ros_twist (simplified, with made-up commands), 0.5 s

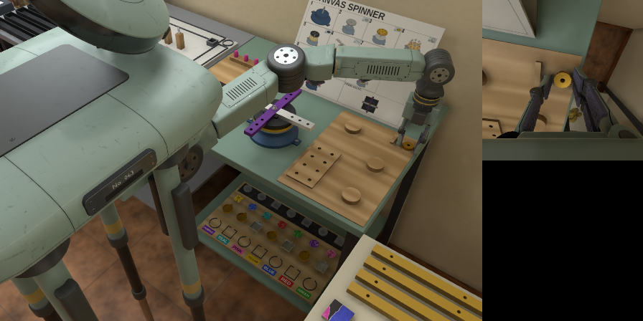R 764 -380 20, 0 0 -100, 17 -99 0, 37. Base. Camera -212 -548 836, 55 44 -71, 61 -79 -1

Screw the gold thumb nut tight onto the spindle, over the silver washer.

twist: {linear: {x: 0.000, y: 0.000, z: -0.001}, angular: {x: 0.00, y: 0.00, z: 0.00}}
gripper: {position: 0.018}
cmd_vel: {linear: {x: 0.000, y: 0.000}, angular: {z: 0.000}}
